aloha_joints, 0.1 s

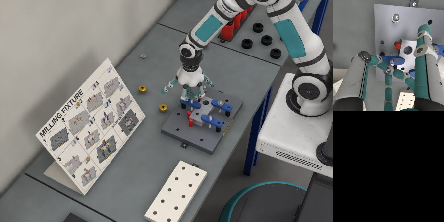R joints 2 28 122 0 30 -129, 498 -16 111, 1 0 -100, -59 80 0, 20, tips 0 -18 132, 98 -32 141, 11 15 132, -10 14 132, -100 -33 140. Torso joints 772. Base. Camera -4 1153 1497, 30 -58 -76, -90 -44 -2
[0.038, 0.485, 2.131, 0.001, 0.520, -2.246, 0.13, 0.000, -0.018, 0.132, 0.098, -0.032, 0.141, 0.011, 0.015, 0.132, -0.010, 0.014, 0.132, -0.100, -0.033, 0.140, 0.772, 0.000, 0.000, 0.000]

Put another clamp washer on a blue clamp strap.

[0.029, 0.498, 2.158, 0.001, 0.485, -2.248, 0.03, 0.000, -0.013, 0.129, 0.100, -0.032, 0.140, 0.008, 0.011, 0.129, -0.007, 0.010, 0.129, -0.100, -0.033, 0.140, 0.772, 0.000, 0.000, 0.000]
